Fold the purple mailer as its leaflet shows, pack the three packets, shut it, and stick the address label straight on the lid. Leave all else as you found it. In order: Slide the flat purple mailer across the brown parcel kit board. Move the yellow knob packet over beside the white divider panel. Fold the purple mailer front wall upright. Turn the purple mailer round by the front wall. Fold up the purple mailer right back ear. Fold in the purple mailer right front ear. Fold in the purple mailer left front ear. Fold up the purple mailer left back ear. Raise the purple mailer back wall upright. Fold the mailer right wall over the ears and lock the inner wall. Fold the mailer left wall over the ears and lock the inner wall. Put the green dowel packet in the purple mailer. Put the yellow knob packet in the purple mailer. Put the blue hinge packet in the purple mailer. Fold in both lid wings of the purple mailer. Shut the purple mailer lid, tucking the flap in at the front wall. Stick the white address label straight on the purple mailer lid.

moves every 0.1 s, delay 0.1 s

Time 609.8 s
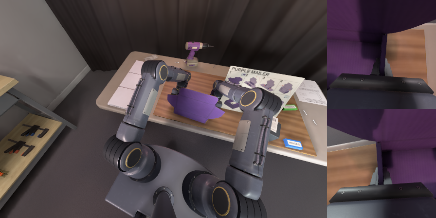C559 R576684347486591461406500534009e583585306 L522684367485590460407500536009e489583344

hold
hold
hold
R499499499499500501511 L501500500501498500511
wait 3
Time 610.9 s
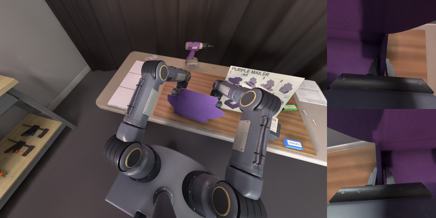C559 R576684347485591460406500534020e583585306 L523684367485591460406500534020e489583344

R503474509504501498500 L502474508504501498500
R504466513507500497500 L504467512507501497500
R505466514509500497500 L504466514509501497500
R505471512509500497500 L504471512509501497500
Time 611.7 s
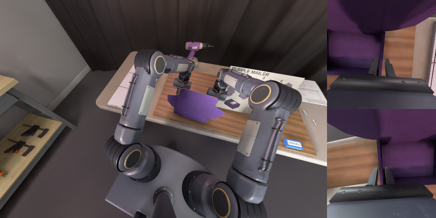C559 R578665355496598479406504535020e579569299 L526665375489598482407496536020e486567336

R499507500 L500508500
R500511500 L499511500
R500512499 L499512499
R500511499 L500511498
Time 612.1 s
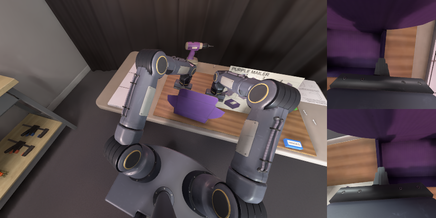C559 R578668355501598481406507534000e578569300 L526668375488598486407493536000e488567336

R500512499 L499513499
R500513498 L499514499500500501500
R500514497 L499514499
hold
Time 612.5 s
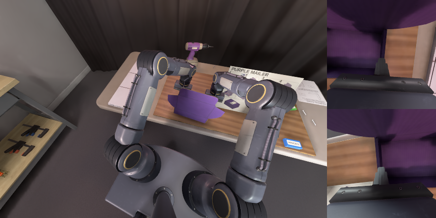C559 R578669357501598483406507534000e578570302 L527669376488598487407493536000e489568337

hold
R504496496 L494498501
R511480493 L486484504
R528473486 L469479511
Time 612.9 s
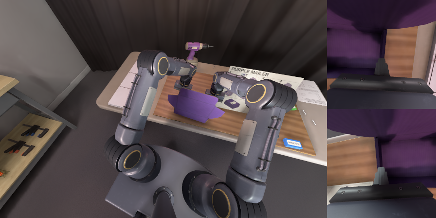C559 R578668356501598482406507534000e578569301 L526668376487598487407493536000e488567336

R538473479 L455483516e469489505
R539479471 L445493520
R534483465 L442498523
R524484458 L448500521
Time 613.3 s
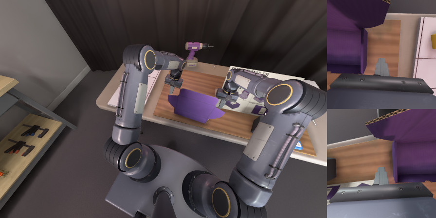C559 R593659348501598482406507534000e585561291 L508663382487598487407493536000e476563336

R521483453e514476463 L454499519500500500500
R522485457 L474499510
R525488464 L491499503
R517494479
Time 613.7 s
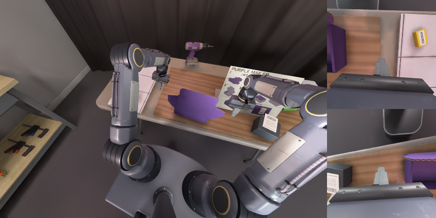C559 R604652329501598482406507534000e591551275 L489663390488598486407493536000e467563338

L500500499
R500499499
hold
hold
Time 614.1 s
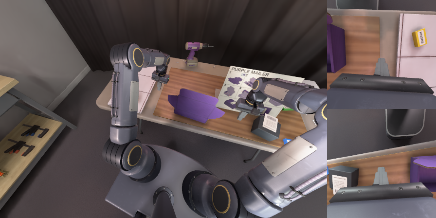C559 R608650324501598481406507534000e593549271 L489663390487598486407493536000e466563338

B503495502
B509486505
B516475509
B522466512
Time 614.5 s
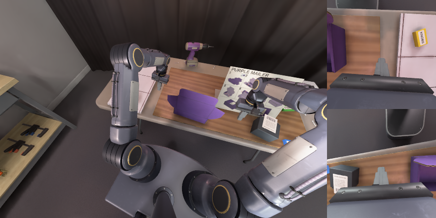C559 R608650324501598481406507534000e594549272 L490663390488598487407493536000e468563339

R502501499 B527460514
B531454516
B534449518
B535448519
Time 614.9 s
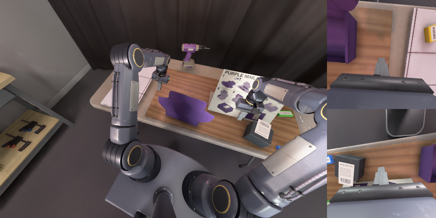C559 R608650324501598481406507534000e593549272 L490663390488598486407493536000e467564339

B535448519
B534449518
B532452517
B529456516
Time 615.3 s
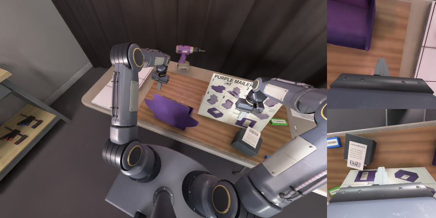C559 R608650324501598481406507534000e592549271 L489663390487598486407493536000e466563338

B523464513
B517473509
B512482506
B505492503
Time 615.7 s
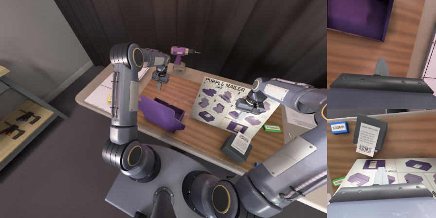C559 R607650324500598481406507534000e592549271 L489663390487598486407493536000e466563338

hold
hold
hold
hold
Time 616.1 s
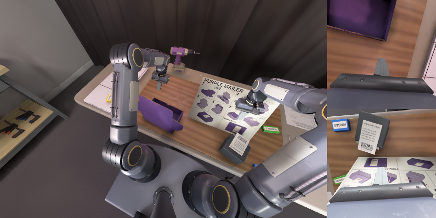C559 R608650324501598481406507534000e593549271 L489663390487598487407493536000e466563338

hold
hold
R513503489500490500522 L484500498500499500520
R528508478499480501540 L467501497499497500540
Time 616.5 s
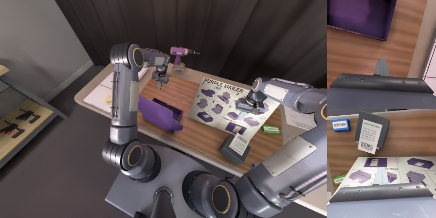C559 R608650324501598481406507534000e592549271 L489663390487598486407493536000e466563338

R540511470499473501540 L452502497498496499540
R548513468499467501540 L443503497498495499540
R554512473498464501540 L439503497499495499540
R557512481497462501540 L439503496498495499540
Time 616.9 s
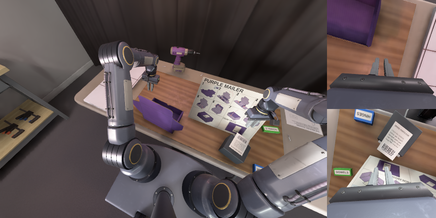C559 R625655313507598481400506495025e599550265 L470664389489598483405495531020e456562337

R559511490497461501531 L440503496498495499537
R562510497498460500500 L439503497498495500500
R562511505498460499500 L439503497498495500500
R559513512498460499500 L439503496498495499500
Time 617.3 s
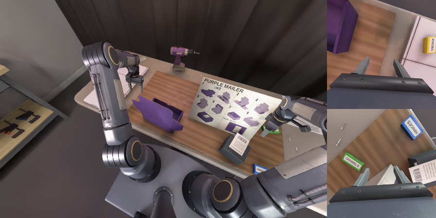C559 R651660308515597484420503440070e610557263 L443665387492598480403497524072e444562335

R556516521498461499500 L439503496499495499500
R553518527498463499500 L438504496499495499500
R544517527499469499500 L440504497498495499500
R533513523500476499500 L441503497498495500500
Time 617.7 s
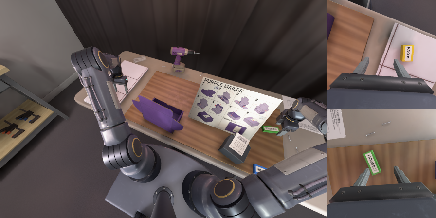C559 R676667317523597492466500406070e620573266 L416667386495597477401499516072e432567335

R517506513500487499500 L450502497499496500500
R505501505500495499500 L460502497499497500500
R500499501 L479501498500498500500
hold
